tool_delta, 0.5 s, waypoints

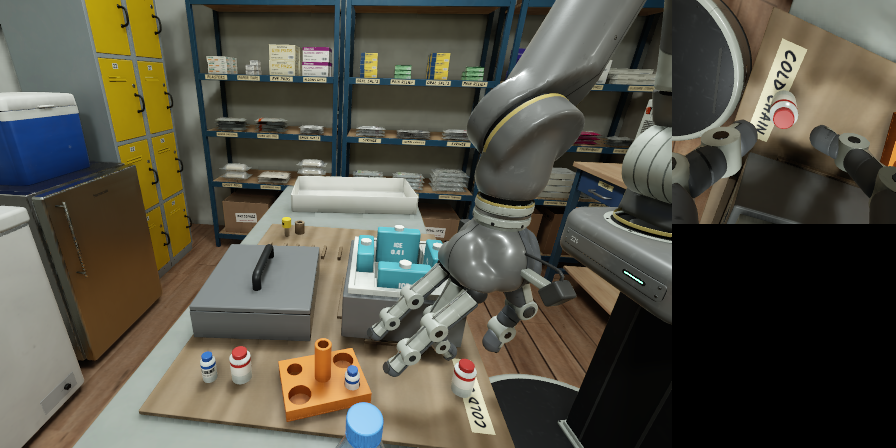R 190 320 359, 0 100 0, -97 0 -23, 42, tips 0 -34 176, 30 125 156, 0 32 178, -30 125 157. Base. Camera 418, 1 39 92, 100 -2 0

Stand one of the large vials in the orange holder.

R500500543501501500485t500508500i500499500m500492500r500500500 B500500500
